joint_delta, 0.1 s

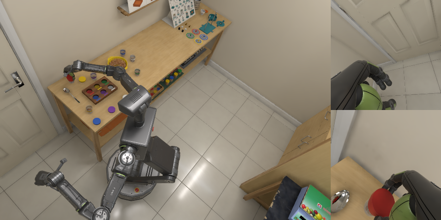R joints 79 46 -69 64 52 -70 43, 660 -403 101, 1 0 -100, 91 -42 1, 50, tips 14 14 124, 24 80 125, 6 79 125, -10 43 56, -22 42 51. L joints 102 86 -90 114 81 -67 25, 447 391 165, -1 0 -100, -100 9 1, 26, tips 15 -26 125, 24 -67 126, 6 -67 126, -10 -40 66, -21 -39 60. Torso joints 336. Base. Camera -46 639 1551, -5 -55 -83, -97 -18 18

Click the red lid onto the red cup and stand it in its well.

R477577512662498446570485t504534491i499482497m500484496r500500500l501499501 L499499499499500501500501t500500500i500499500m500499500r500500500l500500500 B500500500
